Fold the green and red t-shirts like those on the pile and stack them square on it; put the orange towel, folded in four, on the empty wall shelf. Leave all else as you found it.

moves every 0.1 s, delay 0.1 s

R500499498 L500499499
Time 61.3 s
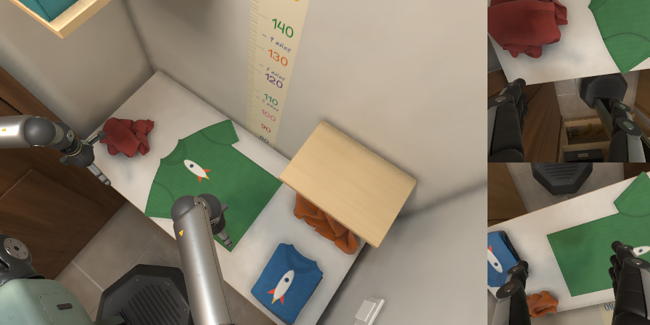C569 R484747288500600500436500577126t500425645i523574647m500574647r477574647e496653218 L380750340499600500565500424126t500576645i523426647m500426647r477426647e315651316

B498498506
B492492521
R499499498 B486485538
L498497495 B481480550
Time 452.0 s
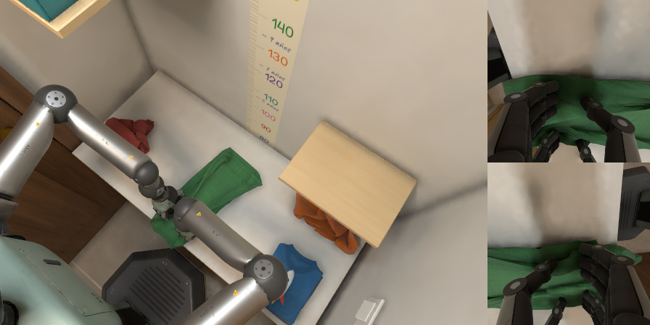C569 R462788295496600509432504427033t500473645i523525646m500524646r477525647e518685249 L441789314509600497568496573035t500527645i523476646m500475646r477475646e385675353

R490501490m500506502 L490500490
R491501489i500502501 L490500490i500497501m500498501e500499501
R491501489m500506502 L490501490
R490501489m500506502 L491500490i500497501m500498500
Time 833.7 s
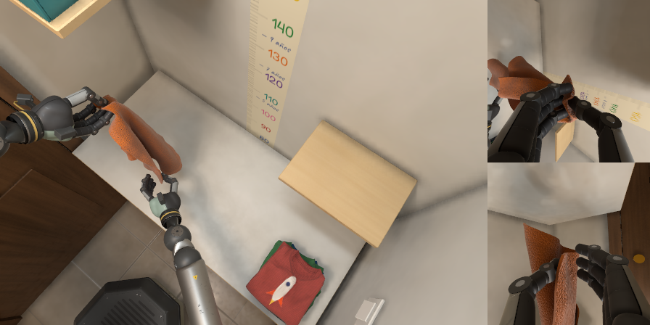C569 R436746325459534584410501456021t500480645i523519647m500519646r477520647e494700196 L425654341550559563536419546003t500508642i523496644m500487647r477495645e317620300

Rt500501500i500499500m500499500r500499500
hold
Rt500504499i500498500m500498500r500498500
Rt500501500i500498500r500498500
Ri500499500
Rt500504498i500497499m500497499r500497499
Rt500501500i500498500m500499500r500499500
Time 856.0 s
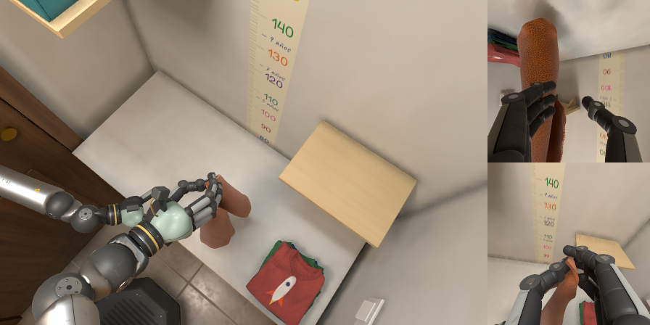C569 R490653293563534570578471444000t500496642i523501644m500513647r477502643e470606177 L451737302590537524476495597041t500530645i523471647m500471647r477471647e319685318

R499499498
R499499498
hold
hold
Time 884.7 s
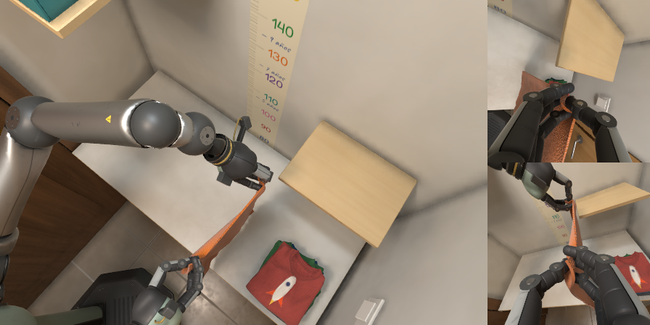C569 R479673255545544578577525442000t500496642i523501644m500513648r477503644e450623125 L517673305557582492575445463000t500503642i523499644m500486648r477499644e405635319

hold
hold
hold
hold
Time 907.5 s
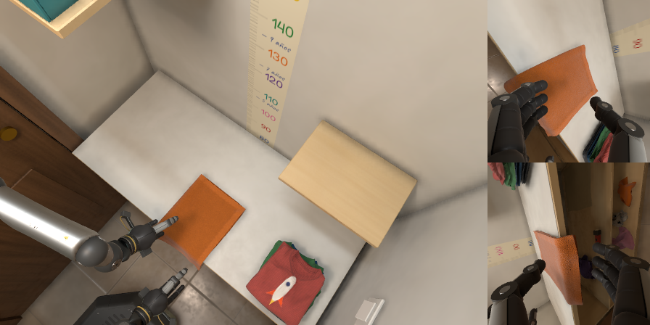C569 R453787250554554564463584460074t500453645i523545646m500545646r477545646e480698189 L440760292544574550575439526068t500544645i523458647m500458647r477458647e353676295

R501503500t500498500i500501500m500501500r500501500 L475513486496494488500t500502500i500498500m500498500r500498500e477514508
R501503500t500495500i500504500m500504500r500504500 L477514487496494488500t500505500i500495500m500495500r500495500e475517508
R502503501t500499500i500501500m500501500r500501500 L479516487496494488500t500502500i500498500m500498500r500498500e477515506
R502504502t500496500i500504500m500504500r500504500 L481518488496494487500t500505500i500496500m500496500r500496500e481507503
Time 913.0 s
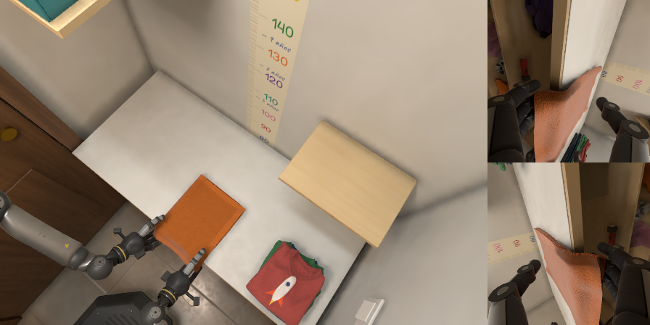C569 R466792265548550572466587463086t500446645i523552647m500550647r477550647e484713169 L429790294561549562526414543087t500554645i523449647m500449647r477449647e333709294

R496495495t500505500i500495500m500495500r500495500 L497497496t500496500i500505500m500505500r500505500
R496495495t500507500i500492500m500495500r500495500 L497497496t500494500i500505500m500505500r500505500
R495495495t500510500i500495500m500494500r500494500 L497497496t500491500i500506500m500506500r500506500
R496495495t500510500i500493500m500495500r500495500 L497497496t500490500i500505500m500505500r500505500
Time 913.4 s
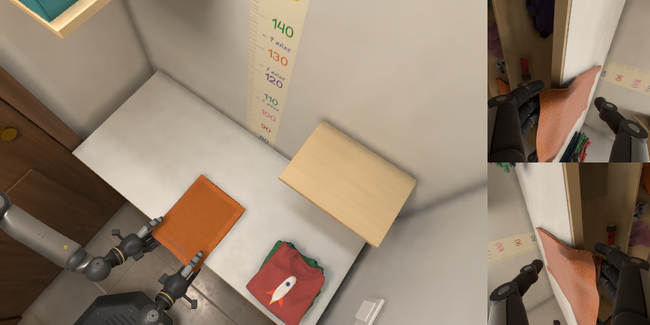C569 R465790263548550572466587463076t500450645i523546647m500544647r477544647e484711169 L428789293561549562526414543077t500550645i523455647m500455647r477455646e334708294

R496495496t500509500m500495500r500495500e501502497 L497497496t500491500i500505500m500505500r500505500e497504499
Rt500507500i500495500m500495500r500495500e500503496 L497498497t500493500i500505500m500505500r500505500
Ri500495500r500496500 Li500505500m500505500r500505500
R499499499t500503499i500498500r500498500 L500499499i500502500m500502500r500502500
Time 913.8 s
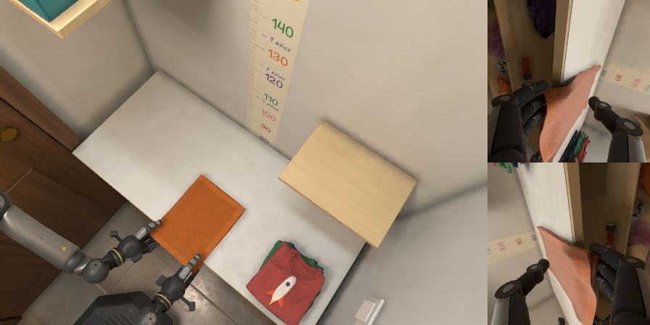C569 R464789262548550572466586463060t500460645i523540647m500538647r477538647e485712169 L427789291561549562526414543062t500540645i523460647m500460647r477461646e333709294

R499499499t500508498i500495499m500495499r500495499 Lt500492499i500505500m500505500r500505500
Rt500501500i500499500m500499500r500499500 Lt500499500i500501500m500501500r500501500
Rt500499500i500499500 Li500501500m500501500r500501500
hold
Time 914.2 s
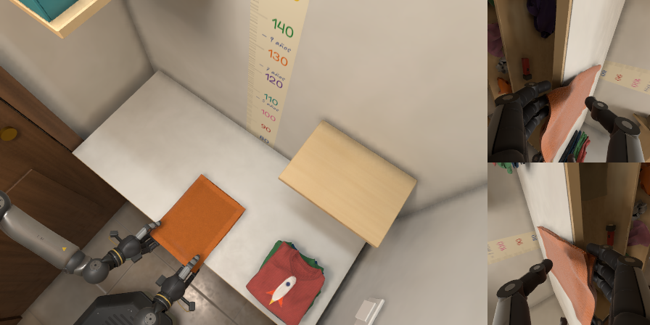C569 R464788262548550572466587463053t500464645i523536647m500535647r477535647e485711169 L427789291561549562526414543054t500536645i523464647m500464647r477464647e333709294

hold
R499500499t500501500i500497500m500497500r500497500 L499500499t500499500
R498500498t500504500i500498500m500498500r500498500 L499500498t500495499i500502500m500502500r500502500
R498501498t500501500i500499500m500499500r500499500 L499501497t500498500i500501500m500501500r500501500e498506498
R498501498t500504500i500496500m500496500r500496500 Lt500496500i500505500m500505500r500505500e497507498
Rt500505500i500495500m500495500r500495500 L498501498t500495500i500505500m500505500r500505500
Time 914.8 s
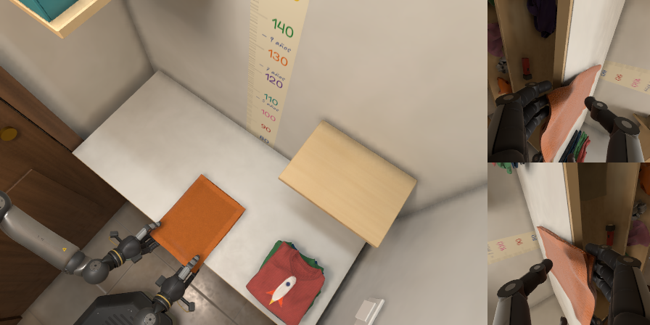C569 R463789261548550572466587463050t500465645i523534647m500534647r477534647e484712169 L427789291561549562526414543051t500534645i523465647m500465647r477465647e333709293

R498500498i500495500m500495500r500495500 L498501498t500495500i500505500m500505500r500505500
R498501498t500505500i500495500m500495500r500495500 L499501497t500495500i500505500m500505500r500505500e498505498
Rt500505500i500495500m500495500r500495500e498506495 L499501497t500495500i500505500m500505500r500505500e496507497
R498500499t500505500i500495500m500495500r500495500 Lt500495500i500505500m500505500r500505500e497506498
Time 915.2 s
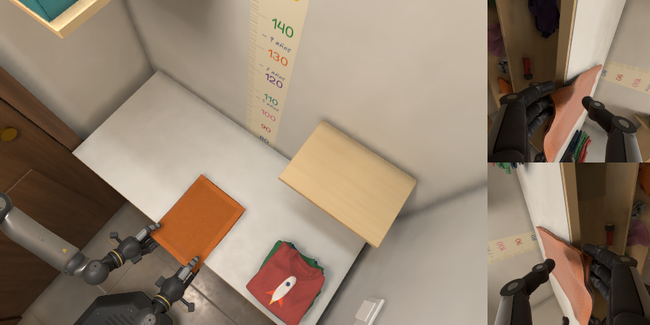C569 R463790261548550572466587463041t500470645i523529647m500529647r477529647e484712170 L427790290561549562526414543042t500530645i523470647m500470647r477470647e333711293

R499501498t500505500i500495500m500495500r500495500 L499501498t500495500i500505500m500505500r500505500
R498501498t500505500i500495500m500495500r500495500 L499501498t500495500i500505500m500505500r500505500
Rt500505500i500495500m500495500r500495500 L499501498t500495500i500505500m500505500r500505500
R498501498t500505500i500495500m500495500r500495500 L499501497t500495500i500505500m500505500r500505500
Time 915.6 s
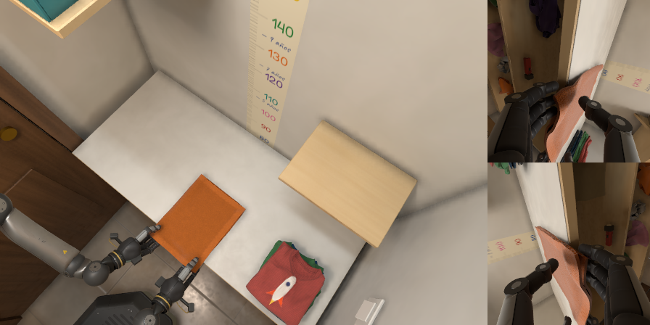C569 R463790261548550572466587463030t500475645i523523647m500523647r477523647e484714169 L427790290561549562526414543030t500524645i523476647m500476647r477476647e333712292

R498501498t500505500i500495500m500495500r500495500 L498501497t500495500i500505500m500505500r500505500e497506497
R498501498t500505500i500495500m500495500r500495500 L498501497t500495500i500505500m500505500r500505500
Rt500505500i500495500m500495500r500495500e499505495 Lt500496500i500505500m500505500r500505500
R499500498t500502499i500498499m500499499r500498499 Lt500496499i500502499m500502499r500502499
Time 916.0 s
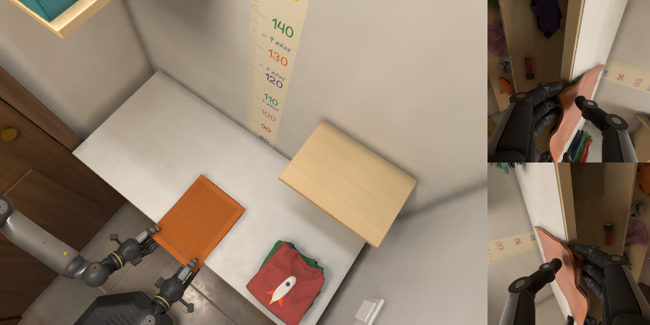C569 R462791260548550573466587463019t500481645i523518647m500517647r477518647e483714169 L426791289561549562526414543019t500519645i523482647m500482647r477482647e332714291

Rt500507498i500496499m500496499r500496499 Lt500491496i500505498m500505498r500505498
Rt500499500i500499500m500499500r500499500 Lt500486494i500507497m500507497r500507497
Rt500504499i500497500m500497500r500497500 Lt500487495i500507498m500507498
Rt500509497i500495499m500495499r500495499
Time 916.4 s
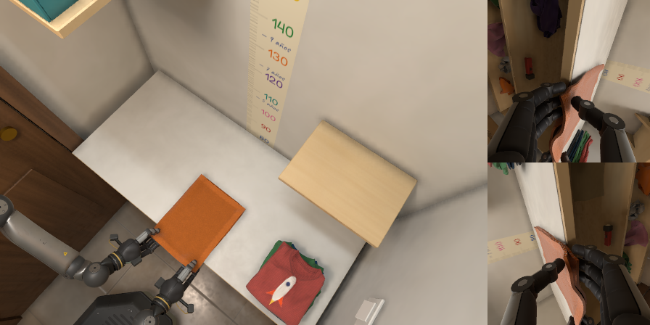C569 R462791260548550572466587463011t500485644i523514646m500514646r477514646e483715168 L427791289561549562526414543006t500511642i523488645m500487645r477487645e333714291

Rt500512496i500494498m500494498r500494498 Lt500495498i500502500r500502500
Rt500509497 Lt500497499i500500501m500504499
Rt500507498i500496499m500495499r500496499 Lt500496499m500505499
Rt500509496i500496499m500493498r500496499 Lt500493498i500502500m500507499r500503500
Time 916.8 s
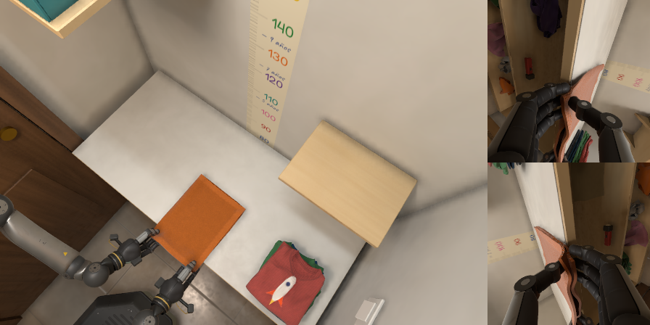C569 R462791260548550572466587463004t500490643i523509645m500512646r477509645e483715168 L427791289561549562526414543004t500508642i523492644m500487645r477490644e333714291

Ri500496499r500495499 Lt500492497i500503499m500507498r500504499
Rt500510496i500496499m500492498 Li500503499m500508498
Lt500491496i500503499m500509497r500504499
Rm500492497
Rt500510495i500497499m500491497r500496498
Rt500511495 Lr500504499
hold
Ri500497499
Rr500496499 Lt500491496i500501500
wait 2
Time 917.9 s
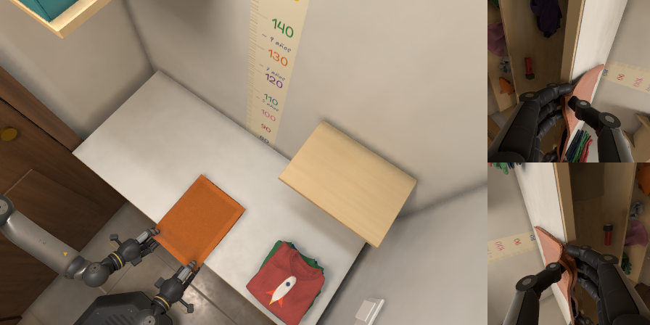C569 R462791260548550572466587463003t500491643i523506645m500512647r477507645e483715168 L427791289561549562526414543003t500507643i523496644m500487646r477492645e333714291

Lm500510497
R499499499e502490510 Li500501500
Ri500496499e503480520 Lr500504499
R499499500e501477524
Re500478522 Lt500490496
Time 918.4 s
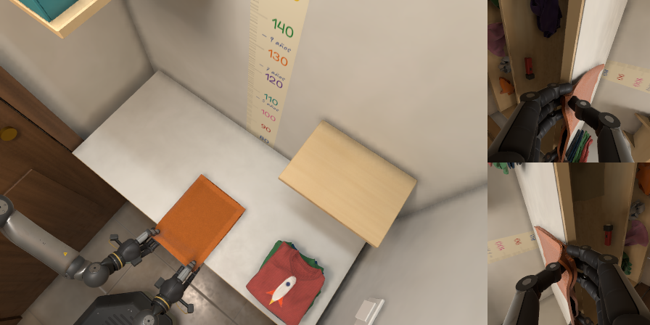C569 R462791260548549573466587463003t500491643i523506645m500512647r477507645e484711173 L427791289561549562526414543003t500507643i523496644m500487647r477493645e333714291

Rm500490497e499478520
Rr500496498e498479519 Lt500490495i500501500
Re499485511 Lt500490495m500511497r500505499
L499500499
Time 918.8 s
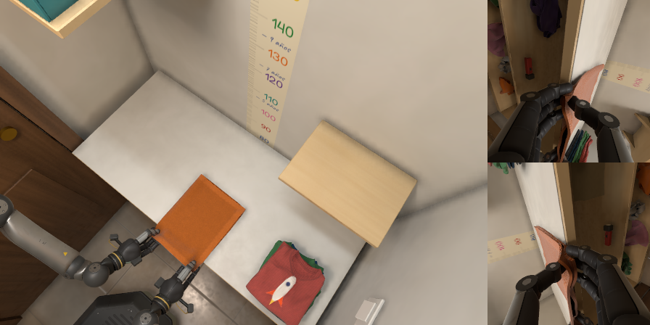C569 R462791260548549573466587464003t500491643i523505645m500512647r477506645e483700183 L427791289561549562526414543003t500507643i523496644m500486647r477493645e333714291

Lr500505498
Lt500489495i500501500m500511496
hold
hold
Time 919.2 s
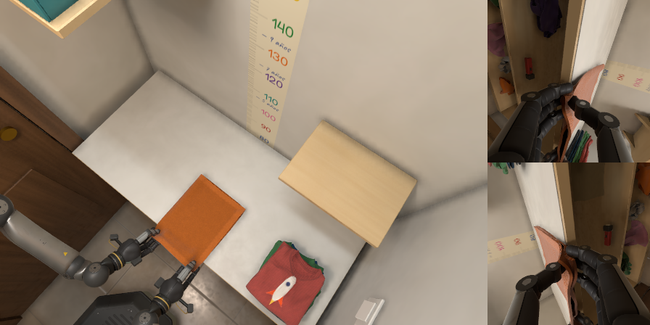C569 R462791260548550572466587463003t500491643i523505645m500512647r477506645e482699185 L427791289561549562526414543002t500507643i523497644m500487647r477494645e333714291

Li500501499m500512496r500505498
Le507491503
L499499498e517482505
L500499498i500501500e521478505
Le520477504
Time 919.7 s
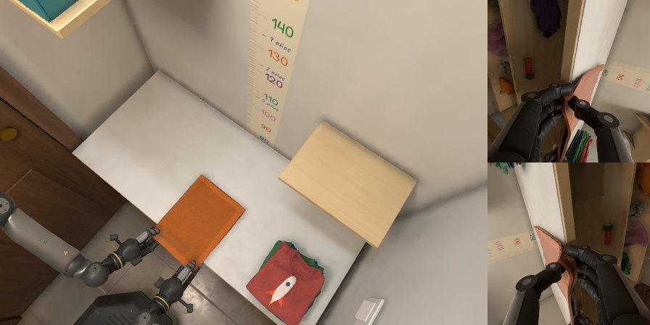C569 R462791260548550572466587463003t500491643i523505645m500512647r477506645e482699184 L427791289562549562526413543002t500507644i523498643m500487648r477494645e337710293

Le519478502
Le518480501
Le516482500
L498500499e513486499
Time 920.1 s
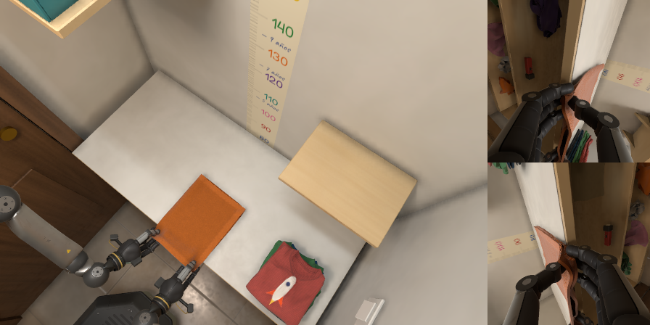C569 R462791260548550572466587463003t500491643i523505645m500512647r477506645e482699184 L427791289562549562526413543002t500507644i523498644m500487648r477494645e347699293

Le504493500
Lt500488494
hold
hold
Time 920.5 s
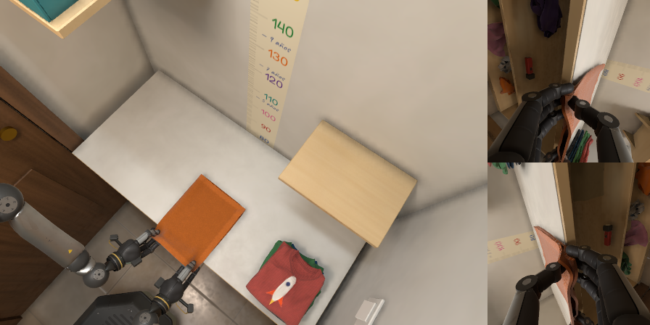C569 R462791260548550572466587463003t500491643i523505645m500512647r477506645e483699184 L427791289562549562526413543002t500507644i523498644m500487648r477494645e351695293

hold
R501495500 L501494501
R502489502500499501500e508500486 L503489503
R504484505500499502500e512501476 L504484505499500501500
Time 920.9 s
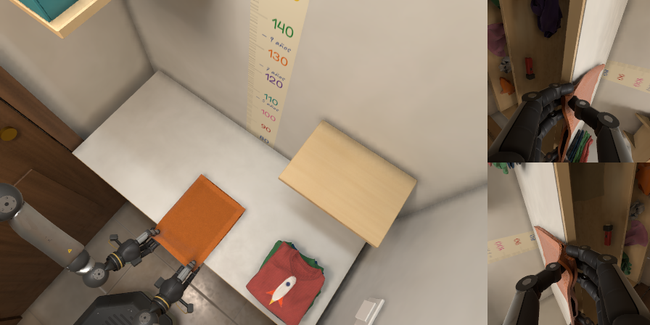C569 R462790260548550572466587463003t500491643i523505645m500512647r477506645e483699184 L427791289561549562526414543002t500507644i523498644m500487648r477494645e350695293

R505481506501498503500e514503468 L505481507
R507479508501498503500e512505470 L506480508499500501500
R507480508e510501473 L507480508
R508480509500499503500e508499479 L507480509498501501500
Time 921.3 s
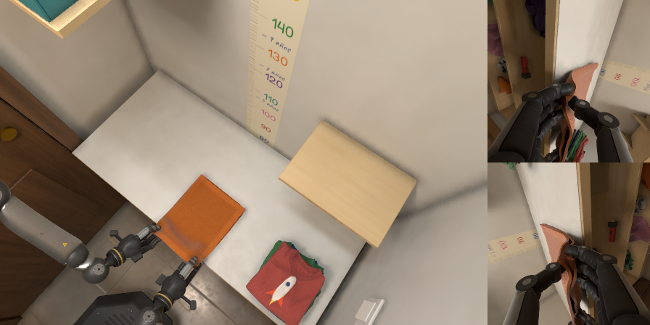C569 R464783263544551574463585463003t500491643i523505645m500512647r477506645e488699173 L429783292560551561527415544002t500507644i523498644m500487648r477494645e342693297

R507481510500498504500 L508481510497501501500
R508480511498498505500r500496499 L508480511496501502500
R509480512496498505500 L509479512495502503500
R510480512495498506500t500511495 L510479513494502503500
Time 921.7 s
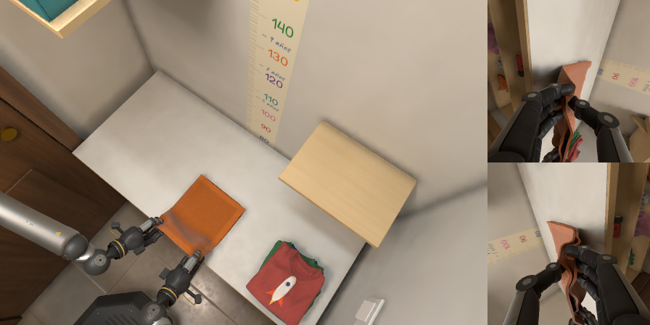C569 R468775268540554574459583461003t500491643i523505645m500512647r477506645e492698163 L433775296560555558530417548002t500507644i523498644m500487648r477494645e330696299

R510482511495498506500 L510481513494501504500
R510485510494498506500 L509485512493501505500
R508489510493498506500t500511495 L508489510492501505500
R506492509492498507500 L507492509492501506500
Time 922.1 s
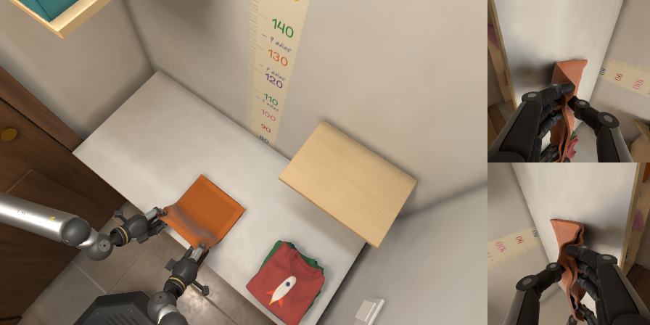C569 R473767273533563570453576454003t500491643i523505645m500512647r477506645e493697160 L437768302557564551536424555002t500506643i523498644m500486648r477494645e326699298

R506494507491499507500r500496498 L506494508491501507500
R506494507490499507500m500489496 L505494508491501508500
R505495507489498507500 L505494507491501508500
R505495506489498507500 L505495506491501508500
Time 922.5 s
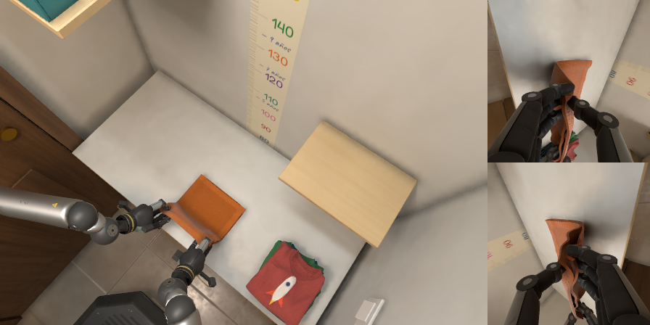C569 R475765277524575562447563444002t500492643i523505645m500512647r477506645e492694166 L440765306551576541543437564002t500506643i523498644m500486648r477494645e331697298

R504495505490499507500 L504495506491501508500
R503496504490499507500 L503497505491501508500
R503497504491499507500 L503497504491501508500
R502498503492499506500 L502498502492501506500
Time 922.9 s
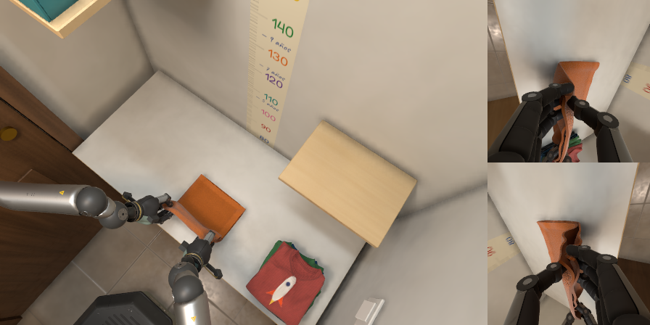C569 R477764280514586549442547434002t500492643i523505645m500512648r477506645e490689174 L442764309541586528551452571002t500506643i523498644m500486648r477494645e339693298

R501499501494499504500i500496498 L501498501495501504500
hold
R499498499 L499498500499500501500
R499498499500500500500 L499499499
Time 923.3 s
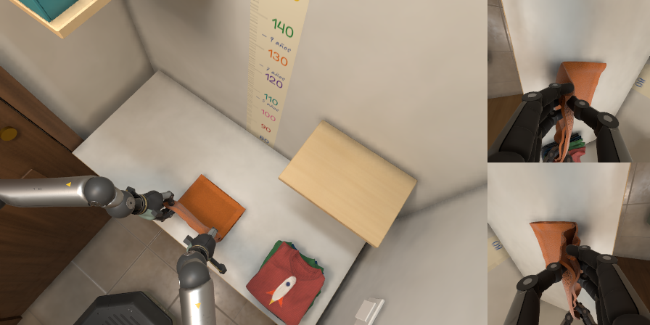C569 R478763281507591542440537429002t500492643i523505645m500513648r477505645e488687179 L443764309536591520555462574002t500506643i523498644m500486648r477494645e343691297

hold
hold
hold
hold
hold
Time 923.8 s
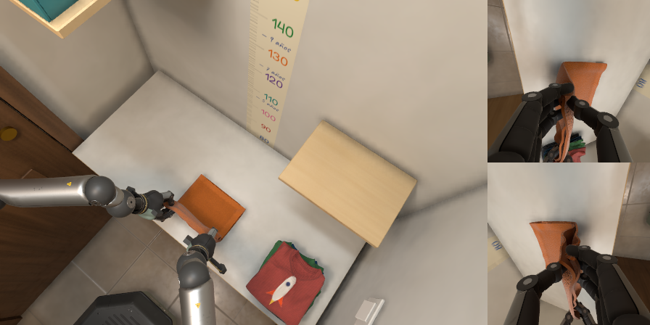C569 R478763281507591542440537429002t500492643i523505645m500513648r477505645e488687179 L443764309535592520555463575002t500506643i523498644m500486648r477494645e344691297

R499499498 L498499498
R498499497 B502500500
R497499496 L497499497 B503500500
R497499496 L497499496 B505500500
R497500494 L496499494 B506500500
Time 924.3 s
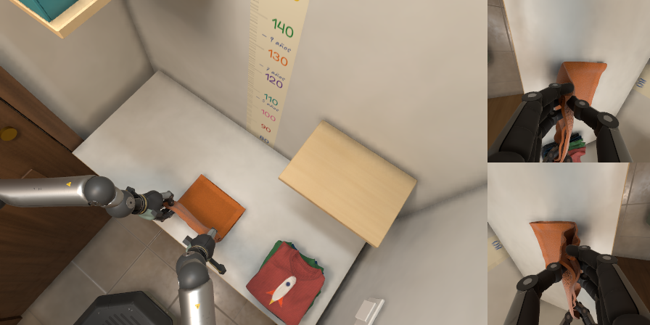C569 R478763280507591542440537429002t500492643i523505645m500513648r477505645e489687179 L442763309535591520555463575002t500506643i523498644m500486648r477494645e344691297

R496499493 L495499493 B507501500
R494499492 L494500492 B508501500
R493499491 L493499492 B510501500
R493499490 L492499491 B511500501
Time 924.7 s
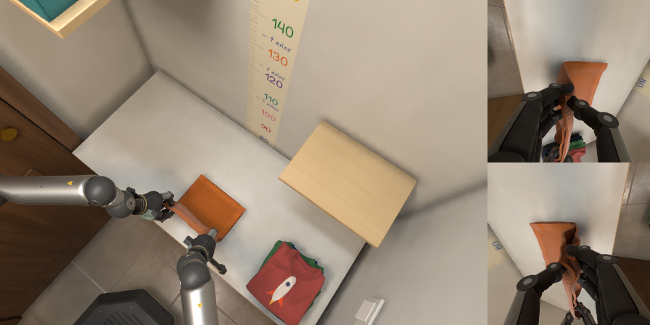C569 R478763280507591542440537429002t500492643i523505645m500513648r477505645e491688179 L443764309535591520555463575002t500506643i523498644m500486648r477494645e344691300

R493500490 L493499490 B511500501
R492499489 L493499489 B512501500
R492499487 L492498488e497499501 B514501500
R491499487 L490499487e497498501 B515501500
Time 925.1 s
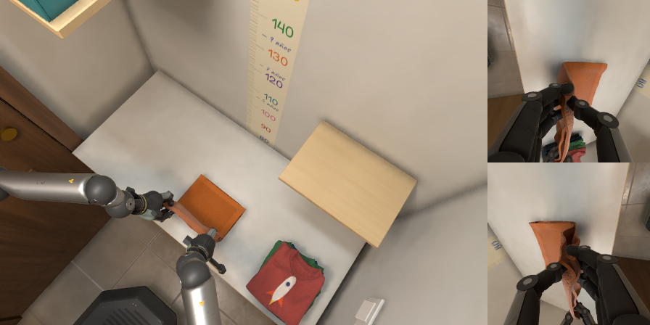C569 R478763280507591542440537429002t500492643i523505645m500513648r477505645e495688181 L442764309535591520555463575002t500506643i523498644m500486648r477494645e345692305

R491500487 L490500488 B515501500
R491499486 L490499487 B515501500
R490498486e502497495 L490499486 B515501501
R490498486 L490499485 B516501501
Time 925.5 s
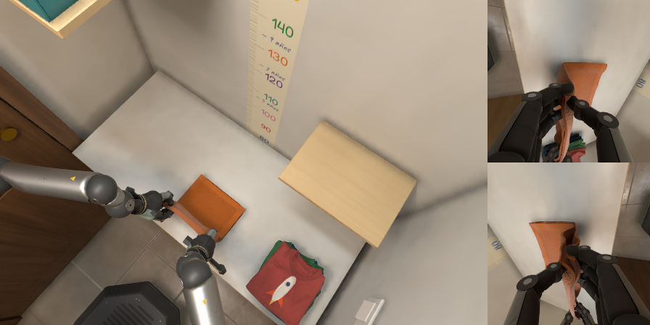C569 R478763280507591542440537429002t500492643i523505645m500513648r477505645e501689183 L442764309535591520555463575002t500506643i523498644m500486648r477494645e346691311

R490499486 L489499485 B517501500
R491500486 L490499487 B516501500
R491500485 L491500486 B516501500
R490498485 L490499485 B517500500
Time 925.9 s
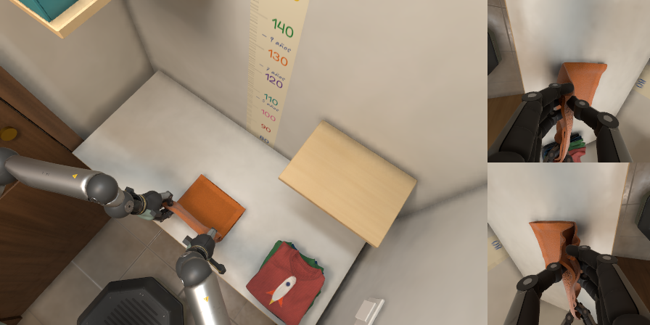C569 R478763280507591542440537429002t500492643i523505645m500513648r477505645e506688186 L442764309535591520555462575002t500506643i523498644m500486648r477494645e347692317

R490498485 L489499485 B517500500
R491499487 L490500487 B515501501
R490500487 L490500487 B515501501
R490499487 L490499487 B515501500
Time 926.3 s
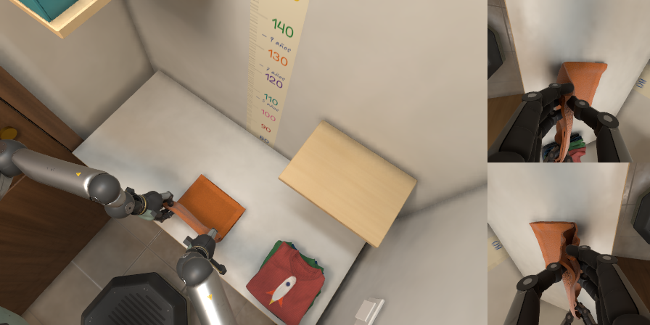C569 R478763280507591542440537429002t500492643i523505645m500513648r477505645e511688188 L442764309535591520555462575002t500506643i523498644m500486648r477494645e350693323

R491499487 L491499488 B514501500
R492499488 L492499488 B513501500
R492499489 L492499488 B513501500
R493499489 L493499490 B512501500
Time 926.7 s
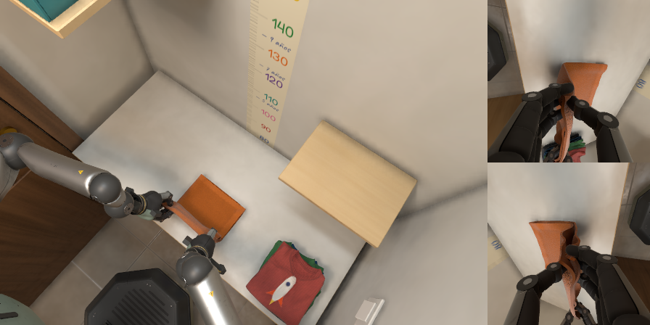C569 R477763280507591542440537429002t500492643i523505645m500513648r477505645e515689191 L442764309535591520555462575002t500506643i523498644m500486648r477494645e353693328

R494500490 L493499491 B510500501
R494499492 L494499492 B509500501
R494499492 L494499492 B508500500
R496499494 L495499494 B507501499
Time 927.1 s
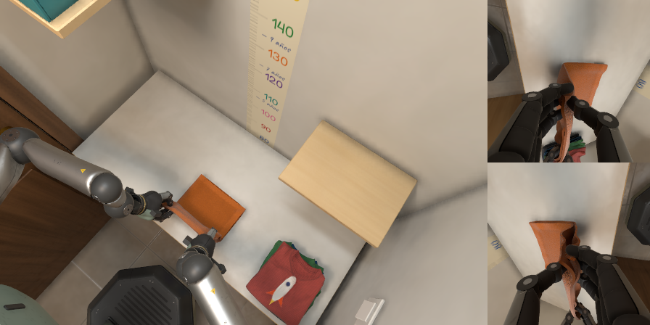C569 R477763280507591542440537429002t500492643i523505645m500513648r477505645e518689194 L442764309535591520554462575002t500506643i523498644m500486648r477493646e355694332

R496499495 L496499495 B505501500
R497499496 L497499496 B504500500
R498499497 L497499497 B503500500
hold
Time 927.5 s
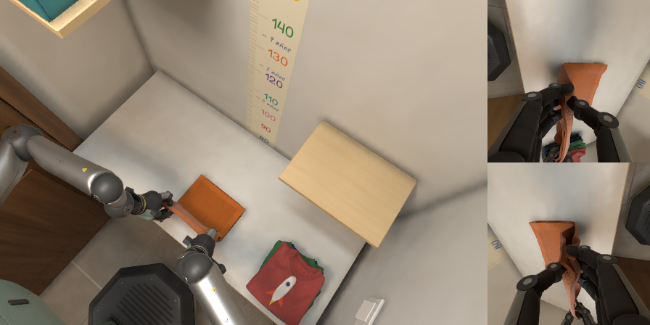C569 R477763280507591542440537429002t500492643i523505645m500513648r477505645e519689195 L442764309535591520555462575002t500506643i523498644m500486648r477493646e357694334

R499499499
hold
hold
hold
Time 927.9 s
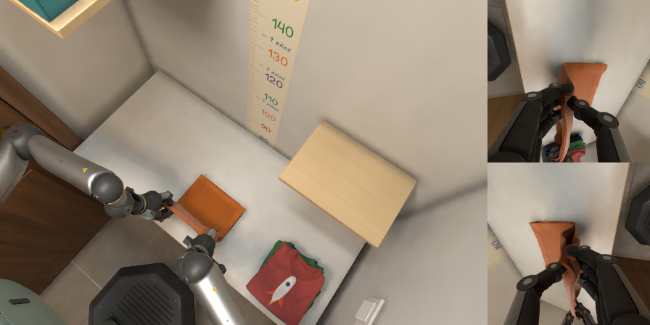C569 R478763280507591542440537429002t500492643i523505645m500513648r477505645e520689195 L442763309535591520555462575002t500506643i523498644m500486648r477493646e357694334

R500499500 L500499500
R502499503499500501500 L502499503499500501500
R504499507497500501500 L505499506497500502500e503492501
R508500511495500502500 L508500510496500503500e505485502
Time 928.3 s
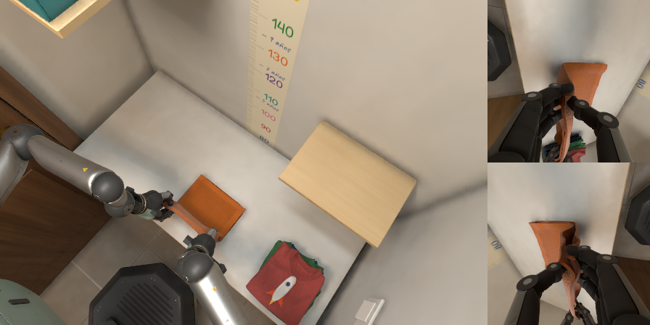C569 R478763281506591541440536429002t500492643i523505645m500513648r477505645e519689196 L442763310534592520555463575002t500506643i523498644m500486648r477493646e357694334

R511501514494500503500 L510501514496501505500e509481502
R511501515493500503500 L511501515495501505500e510482501
R511501514493499503500e496491519 L511501514494501505500e510484500
R510502514494499503500e496487519 L510502514495501505500e513486498
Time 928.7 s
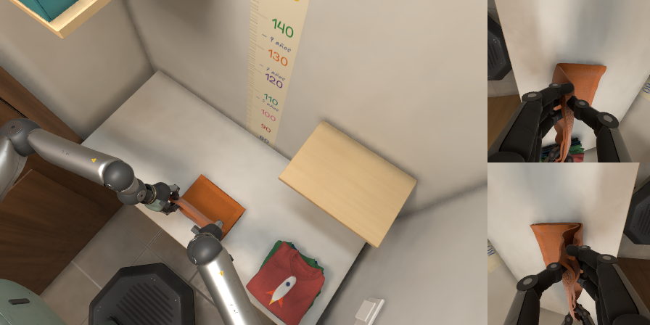C569 R482764287503594533439527426002t500492643i523505645m500513648r477505645e518688202 L447764315528595513558472577002t500505643i523498644m500486648r477493646e361686335

R510503513494500502500e494490520 L510502514495500504500e514489498
R510504513494500502500 L511503513496500504500e515497496
R510504513495500502500 L510504514496500504500e516502495
R510506513495500501500 L510507513497500503500e516502495
